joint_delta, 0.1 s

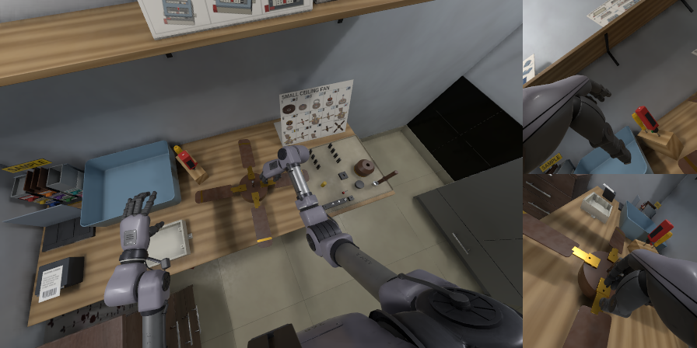R joints 21 -1 75 35 -90 -76, 509 -160 114, -3 0 -100, 19 98 -1, 24, tips 15 27 124, 22 67 125, 5 67 125, -11 40 66, -27 37 59. L joints -25 17 131 12 -23 4, 449 281 329, 70 -12 -71, -70 12 -71, 96, tips 15 12 123, 26 -105 124, 5 -106 125, -16 -106 122, -40 -102 103. Torso joints 625. Base. Head -18 66. Camera 217 -18 915, 39 -12 -91, -31 -95 0

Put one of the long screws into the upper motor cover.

R432553602545501559497t500501500i500500501m500499500r500500500l501500500 L501499500500500499500t500500500i500500500m500500500 B500500500 E501500
